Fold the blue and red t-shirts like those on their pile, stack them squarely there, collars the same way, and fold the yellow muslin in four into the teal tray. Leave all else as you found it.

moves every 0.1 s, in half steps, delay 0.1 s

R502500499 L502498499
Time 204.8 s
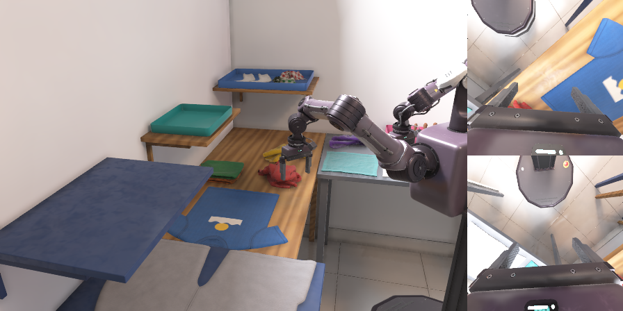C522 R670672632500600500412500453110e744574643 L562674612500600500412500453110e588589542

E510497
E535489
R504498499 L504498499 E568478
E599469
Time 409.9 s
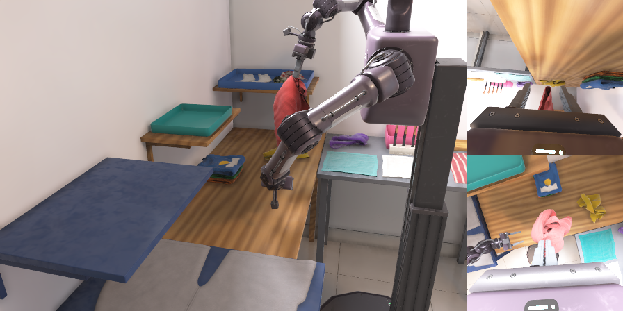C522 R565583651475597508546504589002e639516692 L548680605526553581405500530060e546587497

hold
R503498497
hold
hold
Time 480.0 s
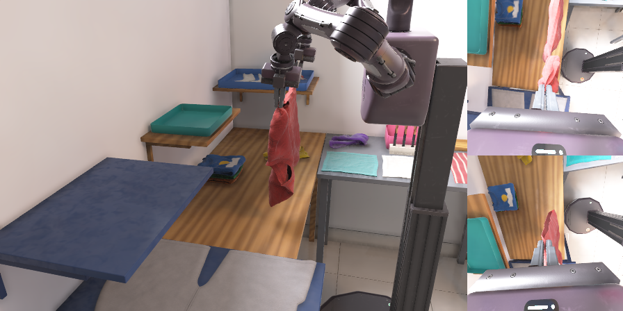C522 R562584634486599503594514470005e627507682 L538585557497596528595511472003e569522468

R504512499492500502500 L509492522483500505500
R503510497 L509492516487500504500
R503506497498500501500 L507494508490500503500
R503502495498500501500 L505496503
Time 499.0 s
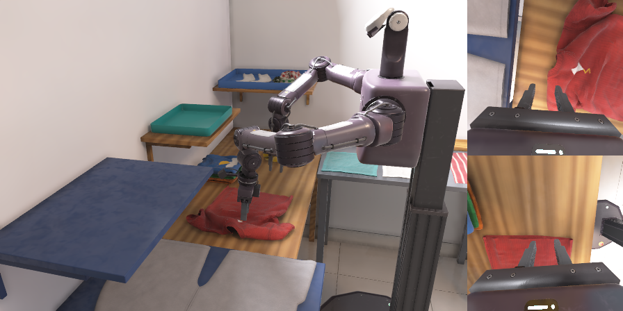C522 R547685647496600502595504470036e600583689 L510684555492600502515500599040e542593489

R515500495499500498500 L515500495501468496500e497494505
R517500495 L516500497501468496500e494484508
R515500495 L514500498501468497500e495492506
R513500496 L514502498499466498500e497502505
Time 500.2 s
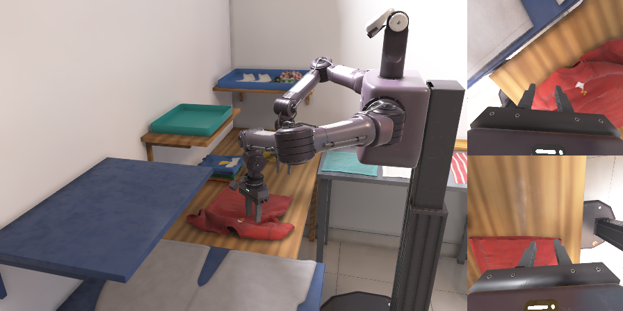C522 R554685644499600501595501470036e602584690 L517686554498600500443499582040e542592489

R506500498499500498500 L504502499499480498500
R504500499 L506502498499486498500
hold
hold
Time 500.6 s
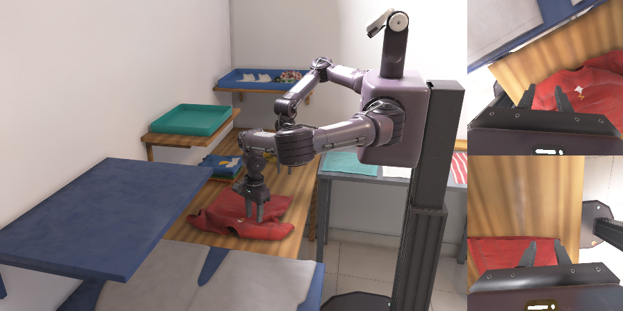C522 R555686643500600500595500470036e602584690 L518686554500600500433500574040e542593489

L502498499
hold
R502500499
R498504494
R495508489
R489516485500502500500
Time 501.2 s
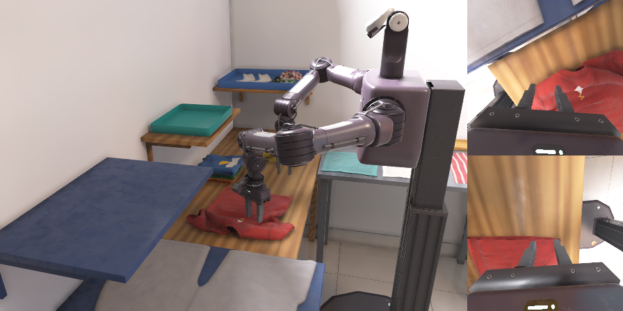C522 R555686643500600500595500470036e601585690 L518686554500600500433500574040e542593489

R484522482500504500500
R481528481501504502500
R483534478499504503500
R483536480498504501500e472518477
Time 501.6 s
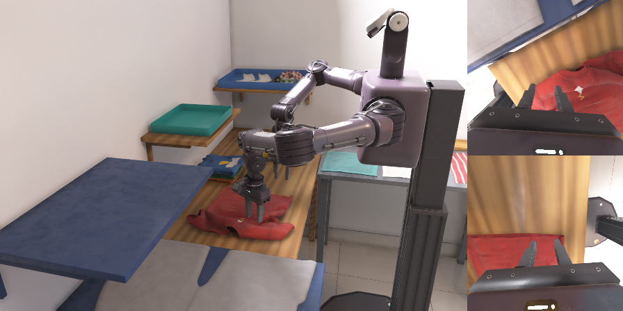C522 R550692639500600500594500467036e595589686 L518686554500600500433500574040e542593489

R484538484500504500500e470518478
R488540487e473522475
R490540488
R491536492
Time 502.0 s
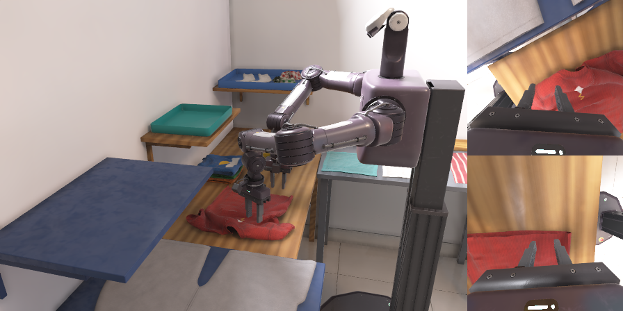C522 R547700635500600500594500465036e590592682 L518686554500600500433500574040e542593489

R494532495
R497526499
R499518498
R499508498
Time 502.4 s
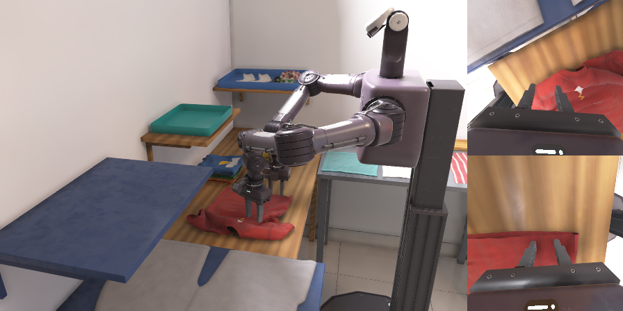C522 R545707634500600500594500465036e588596679 L518686554500600500433500574040e542592489

hold
hold
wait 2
R503500501
R503502501
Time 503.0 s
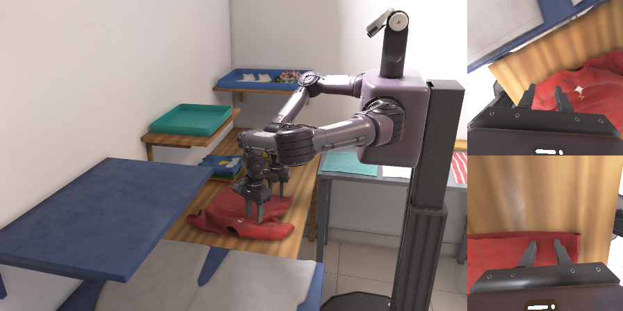C522 R545709634500600500594500465036e588597678 L518686554500600500433500574040e542592489

hold
hold
R502500499
R502502499
hold
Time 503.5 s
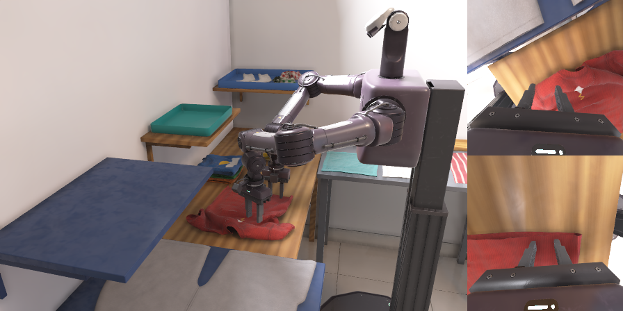C522 R545709634500600500594500465036e588597678 L518686554500600500433500574040e542592489

R503500501500500500488
hold
R502500499
hold
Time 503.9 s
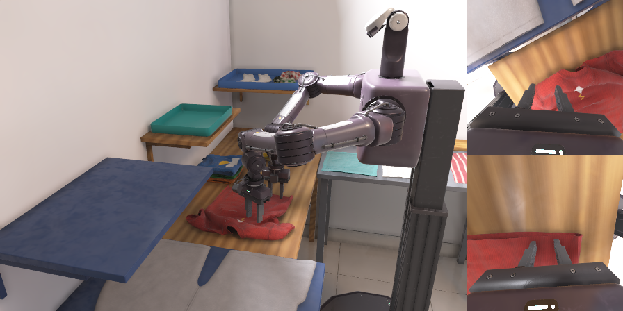C522 R545710634500600500594500465029e587598678 L518686554500600500433500574040e542592489

R502500499
hold
R503502501
hold
hold
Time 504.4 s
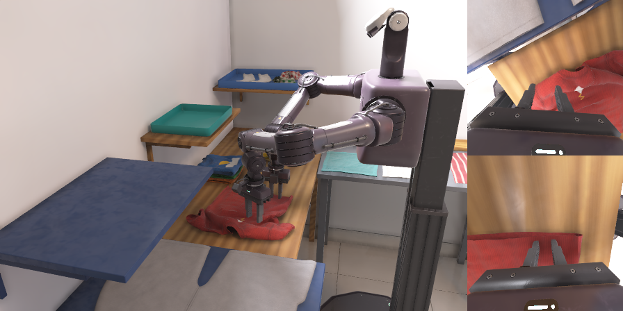C522 R545710634500600500594500465024e587598678 L518686554500600500433500574040e542592489

hold
hold
R502502499
hold
hold
hold
hold
R502502499
hold
hold
R503504501
hold
hold
R502502499
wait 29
R502504499500500500490
hold
hold
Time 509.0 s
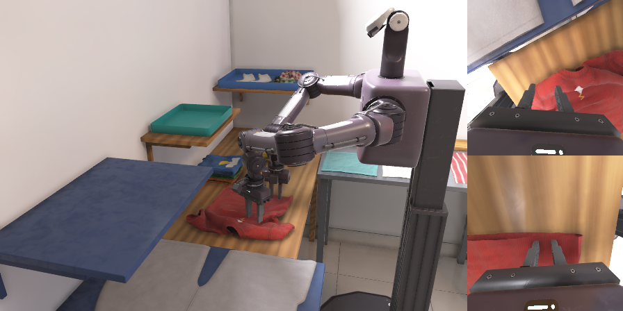C522 R545710634500600500594500465024e587598678 L518686554500600500433500574040e542592489

R502502499
R504502501500500500497
hold
hold
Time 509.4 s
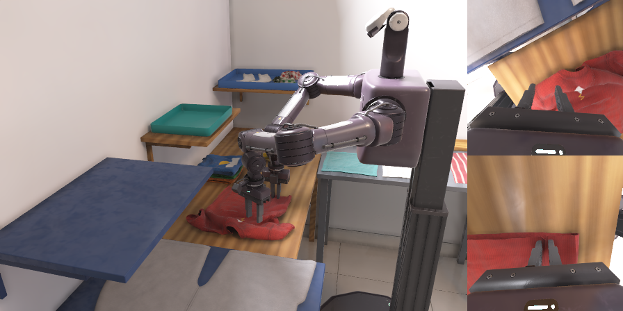C522 R545710634500600500594500465012e587598678 L518686554500600500433500574040e542593489

R504504501
hold
hold
R504504501500500500494
R504502501500500500494
R504504501500500500494
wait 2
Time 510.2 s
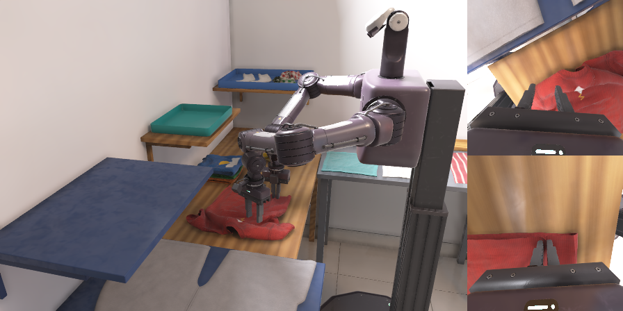C522 R545710634500600500594500465003e587598678 L518686554500600500433500574040e542592489

R503502501500500500495
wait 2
R503504501
hold
R504502501
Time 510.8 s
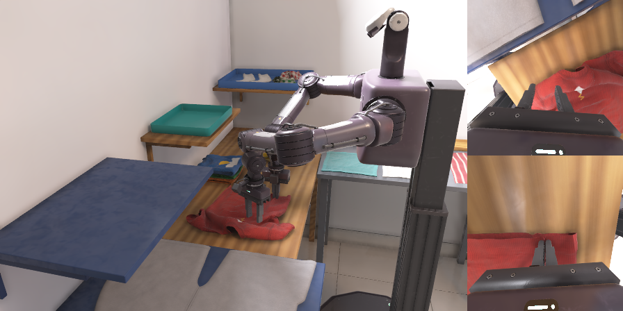C522 R545710634500600500594500465002e587598678 L518686554500600500433500574040e542592489

hold
hold
hold
R503504501
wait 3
R503502501
hold
hold
R504494501
R506488500
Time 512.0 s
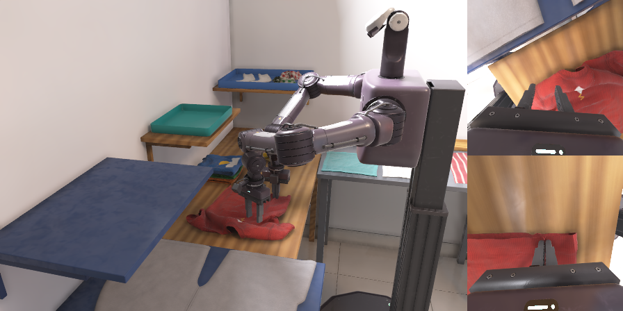C522 R545710634500600500594500465002e587598678 L518686554500600500433500574040e542592489

R507480502
R511472503
R514470504498500501500
R519474507
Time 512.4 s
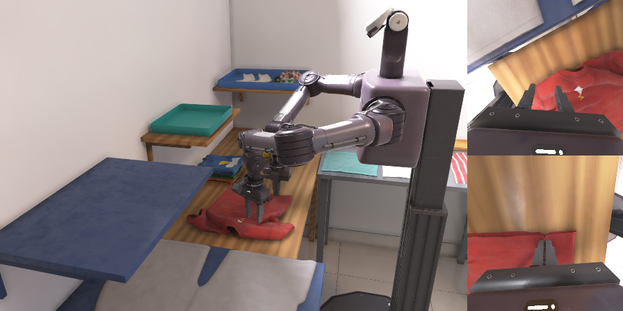C522 R547705634499600500594501465002e590595681 L518686554500600500433500574040e542592489

R524478511
R525482513
R528486514
R528490514
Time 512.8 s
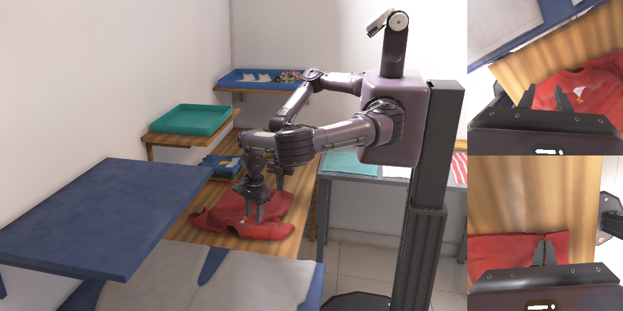C522 R551701636499600500594500465002e593593684 L518686554500600500433500574040e542592489

R523494512
R518498509
R510498505
hold
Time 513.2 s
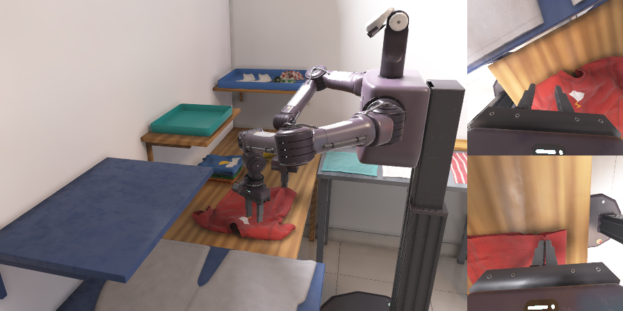C522 R555700639499600500594500465002e597593688 L518686554500600500433500574040e542592489

hold
hold
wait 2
R506496505
R507492510
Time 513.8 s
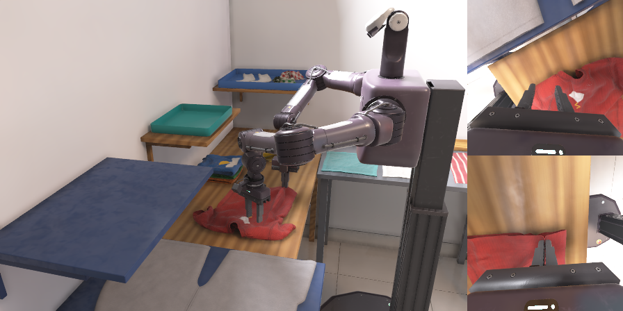C522 R556700639500600500594500465002e597592688 L518686554500600500433500574040e542592489

R512486517
R513482523
R517478528e521482514 Le495502506
R518474530501500497500
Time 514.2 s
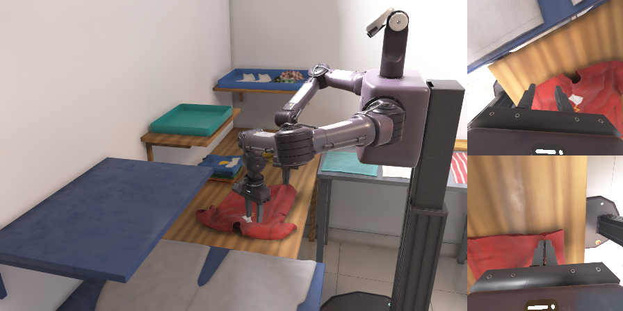C522 R557697643500600500594500465002e601591690 L518686554500600500433500574040e542592489

R518472530
R520474529
R517476528
R516480524
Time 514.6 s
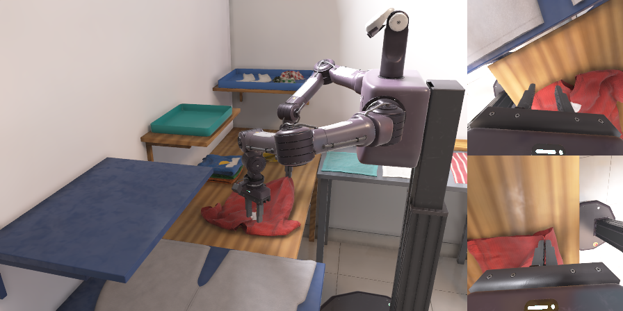C522 R561692649501600500594500465002e608587694 L518686554500600500433500574040e542593489

R512484517
R508490512
R504494505
hold
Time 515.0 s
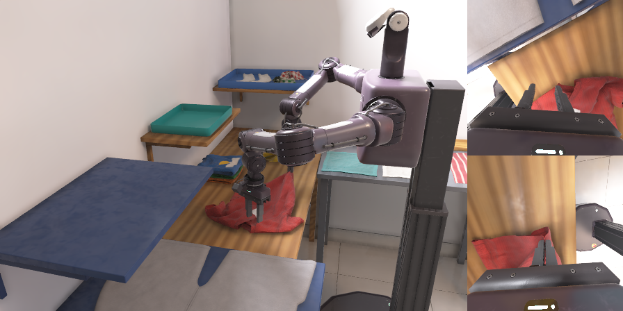C522 R563689654501600500594499465002e613586697 L518686554500600500433500574040e542593489

hold
hold
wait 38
R504506501
R504512501
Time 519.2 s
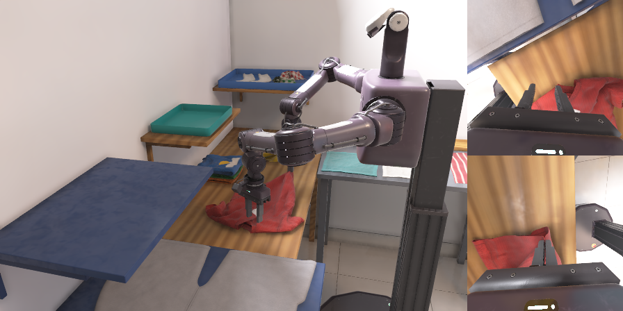C522 R563689654501600500594499465002e613586697 L518686554500600500433500574040e542593489

R505520503
R505526503
R505528503501500502500
R503526503
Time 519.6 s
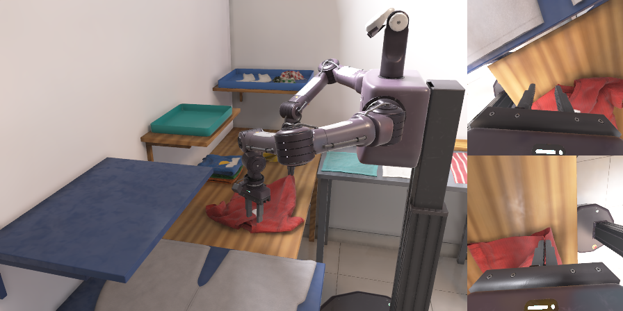C522 R564694654501600500594499465002e612588697 L518686554500600500433500574040e542593489

R494520508
R485516511
R476516512
R471516513e478504490
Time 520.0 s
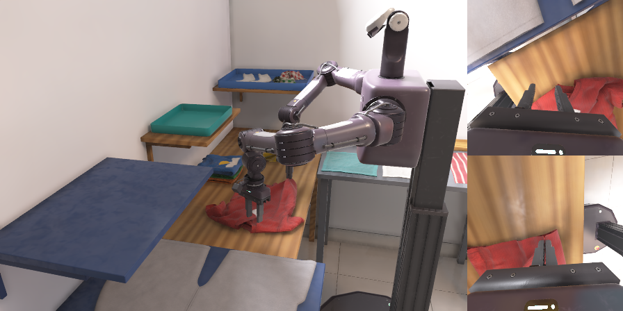C522 R562698656500600500594500465002e611590696 L518686554500600500433500574040e542593489

R470516511e476504489
R476516510e476506489
R478518509e477508486
R478520509
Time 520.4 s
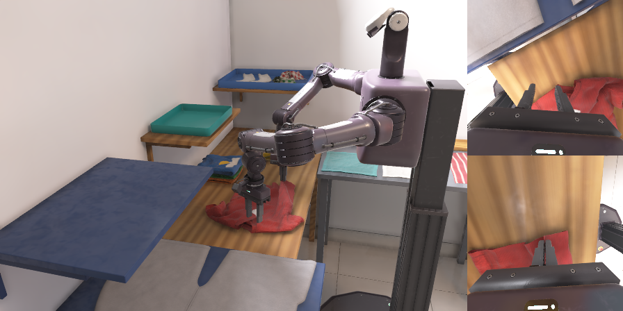C522 R555702659500600500594500465002e607591694 L518686554500600500433500574040e542592489

R482520508
R485516507
R489514504
R492510502
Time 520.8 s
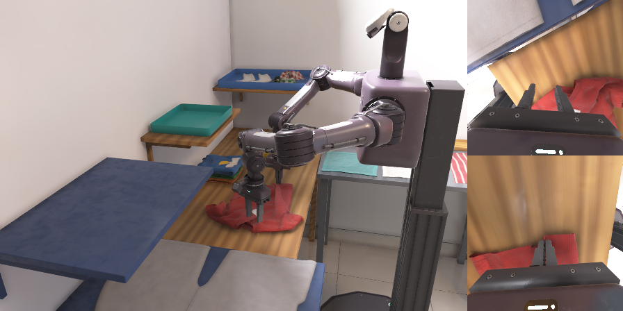C522 R551707661500600500594500465002e603593692 L518686554500600500433500574040e542593489

hold
hold
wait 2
R502498499500500500520
hold
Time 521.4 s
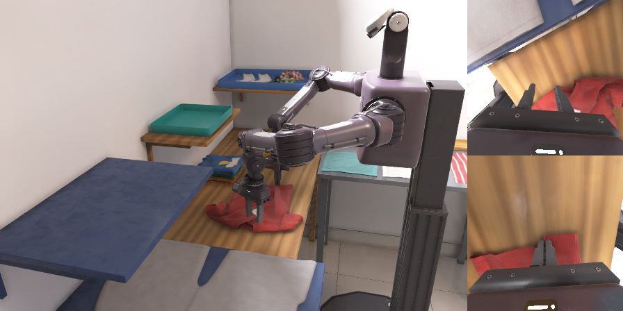C522 R550708661500600500594500465002e602594691 L518686554500600500433500574040e542593489

hold
hold
hold
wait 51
R502492499500500500508 L503500503500494500496
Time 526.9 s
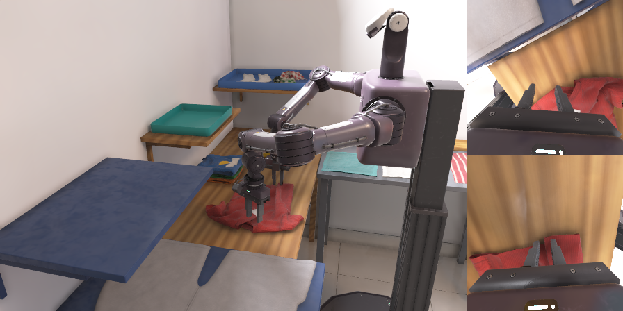C522 R550708661500600500594500465022e602594691 L518686554500600500433500574040e542593489

R503482501498498501500 L506502506500490500500
R504474501498496501500 L510506512500484500500
R506472498500496500514 L512508517500480500500
R510476497500496500500 L513510521501476502500
